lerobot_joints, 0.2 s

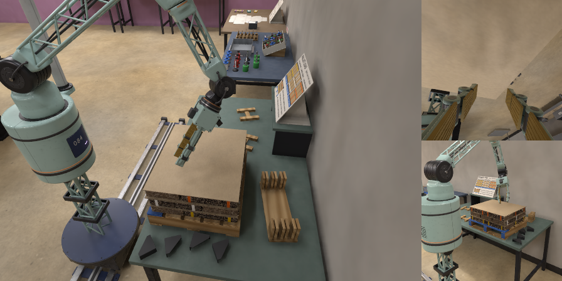R joints -5 53 101 -25 60 6, 662 -73 338, -46 -41 -79, 37 -89 24, 66. Torso joints 344. Base. Camera 939 -824 1055, -15 76 -63, 99 17 -3
{"j1.pos": -4.7, "j2.pos": 52.9, "j3.pos": 101.3, "j4.pos": -25.2, "j5.pos": 60.4, "j6.pos": 5.9, "grip.pos": 38, "t1.pos": 344.0, "forward.pos": 0.0, "left.pos": 0.0, "turn_left.pos": 0.0}

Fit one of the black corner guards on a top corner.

{"j1.pos": -0.3, "j2.pos": 51.8, "j3.pos": 100.6, "j4.pos": -19.6, "j5.pos": 57.0, "j6.pos": -7.0, "grip.pos": 40, "t1.pos": 344.0, "forward.pos": 0.0, "left.pos": 0.1, "turn_left.pos": 0.0}
